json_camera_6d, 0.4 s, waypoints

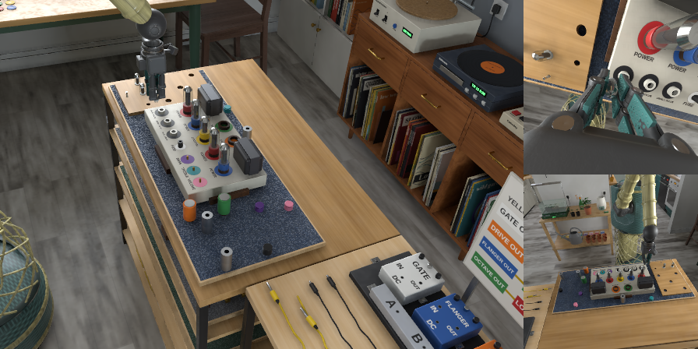R -334 -261 1693, -8 74 67, 43 63 -64, 16. Base. Camera 1096, 8 -74 -67
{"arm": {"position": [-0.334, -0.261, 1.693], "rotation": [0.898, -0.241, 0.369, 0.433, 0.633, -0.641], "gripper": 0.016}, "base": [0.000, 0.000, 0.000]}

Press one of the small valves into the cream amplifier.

{"arm": {"position": [-0.284, -0.209, 1.621], "rotation": [0.896, -0.243, 0.371, 0.437, 0.628, -0.644], "gripper": 0.007}, "base": [0.000, 0.000, 0.000]}
